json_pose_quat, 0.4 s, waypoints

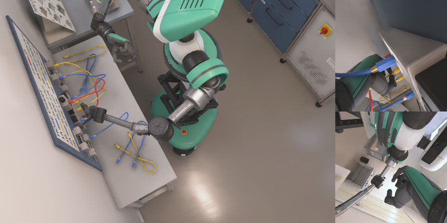R 325 -32 1211, 36 89 -29, -93 37 0, 13, tips 18 27 107, 17 67 108, 6 43 75, -10 40 67, -21 39 59. L 609 -91 917, 26 -95 -17, -10 -20 97, 0, tips 19 -36 106, 19 -52 107, 7 -45 63, -10 -43 56, -22 -42 51. Base. Camera 427 619 2209, -15 -33 -93, -88 47 -2
{"right": {"position": [0.325, -0.032, 1.211], "rotation": [0.493, -0.451, 0.666, 0.331], "gripper": 0.013, "thumb": [0.018, 0.027, 0.107], "index": [0.017, 0.067, 0.108], "middle": [0.006, 0.043, 0.075], "ring": [-0.010, 0.040, 0.067], "little": [-0.021, 0.039, 0.059]}, "left": {"position": [0.609, -0.091, 0.917], "rotation": [0.630, 0.764, 0.046, 0.134], "gripper": 0.000, "thumb": [0.019, -0.036, 0.106], "index": [0.019, -0.052, 0.107], "middle": [0.007, -0.045, 0.063], "ring": [-0.010, -0.043, 0.056], "little": [-0.022, -0.042, 0.051]}, "base": [0.000, 0.000, 0.000]}

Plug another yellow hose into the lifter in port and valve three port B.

{"right": {"ring": [-0.010, 0.040, 0.066]}, "left": {"position": [0.606, -0.089, 0.920], "rotation": [0.631, 0.763, 0.045, 0.133], "thumb": [0.021, -0.059, 0.091], "index": [0.024, -0.032, 0.092], "little": [-0.021, -0.041, 0.051]}}
